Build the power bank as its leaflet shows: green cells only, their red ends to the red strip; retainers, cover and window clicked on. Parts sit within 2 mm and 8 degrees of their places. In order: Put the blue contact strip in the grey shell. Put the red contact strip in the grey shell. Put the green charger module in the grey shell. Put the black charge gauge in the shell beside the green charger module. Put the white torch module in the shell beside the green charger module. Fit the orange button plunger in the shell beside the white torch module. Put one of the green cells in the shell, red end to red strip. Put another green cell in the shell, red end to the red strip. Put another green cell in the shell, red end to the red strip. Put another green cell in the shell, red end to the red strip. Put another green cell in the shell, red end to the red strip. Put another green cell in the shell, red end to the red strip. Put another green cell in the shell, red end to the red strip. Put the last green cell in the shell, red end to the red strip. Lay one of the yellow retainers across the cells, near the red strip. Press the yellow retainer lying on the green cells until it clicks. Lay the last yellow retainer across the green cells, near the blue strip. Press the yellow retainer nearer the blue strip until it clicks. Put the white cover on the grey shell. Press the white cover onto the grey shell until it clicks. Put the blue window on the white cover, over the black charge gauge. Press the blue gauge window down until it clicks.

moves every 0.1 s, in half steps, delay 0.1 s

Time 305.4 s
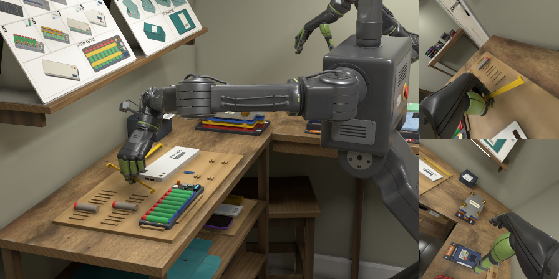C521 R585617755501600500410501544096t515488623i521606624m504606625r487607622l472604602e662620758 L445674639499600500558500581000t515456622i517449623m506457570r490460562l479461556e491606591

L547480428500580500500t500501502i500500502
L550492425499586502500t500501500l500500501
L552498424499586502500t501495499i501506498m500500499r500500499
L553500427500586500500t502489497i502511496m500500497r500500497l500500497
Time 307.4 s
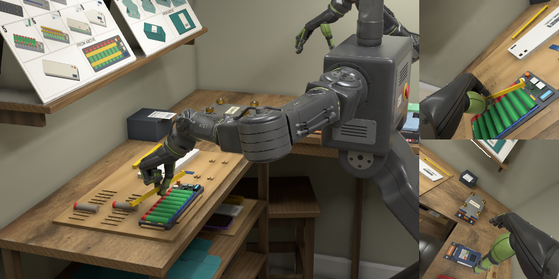C521 R586617754500600500410500544096t515488623i521606624m504606625r487607622l472604602e662620758 L464670610497600500586503449000t514456624i517450625m506455563r490457556l478458551e522607531

L467498547495548504500
L469502547495550504500
L469498547496550505500
L469500544496550505500
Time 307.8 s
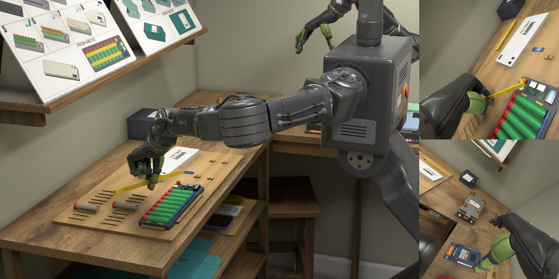C521 R586617754501600500410500544096t515488623i521606624m504606625r487607622l472604602e662620758 L457670620494600497562502422000t514456624i517450625m506455563r490457556l478458551e513603539

L468500546498550506500
L468500546498550506500
L469508544498548506500
L471524541498546506500
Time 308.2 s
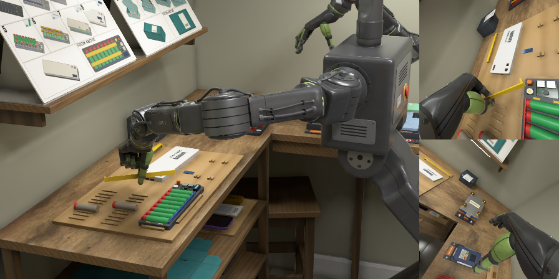C521 R586617754501600500410500544096t515488623i521606624m504606625r487607622l472604602e662620758 L450670630489599498530501405000t514456624i517450625m506455563r490457556l478458551e504603550

L476530535498540506500
L485520524501528506500
L493510512502514504500
L498506503e495500506
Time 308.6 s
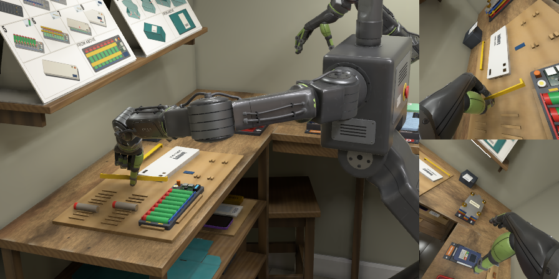C521 R585617754501600500410500544096t515488623i521606624m504606625r487607622l472604602e662620758 L444675638485599500502500400000t514456624i517450625m506455563r490457556l478458551e498608560

L501506498500502500500
L501508498
L500508500
hold
